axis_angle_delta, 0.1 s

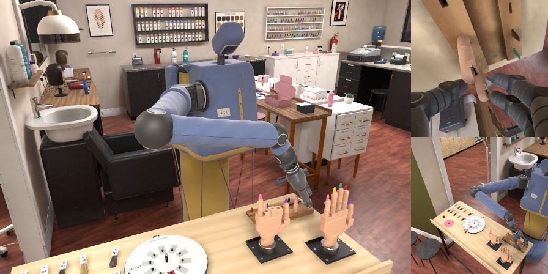R 632 44 74, 5 51 -86, -84 48 24, 33, tips 0 -28 177, 15 27 178, -15 27 178. Base. Camera 1357 -832 767, -81 45 -36, 50 87 -2

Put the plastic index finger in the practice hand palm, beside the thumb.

position: 0.0 0.0 0.0; rotation: -0.84 0.00 -0.54 0.1; gripper: 2.6; thumb: 0.0 1.0 0.0; index: 0.0 -0.7 0.0; middle: 0.0 0.0 0.0
base: 0.0 0.0 0.0
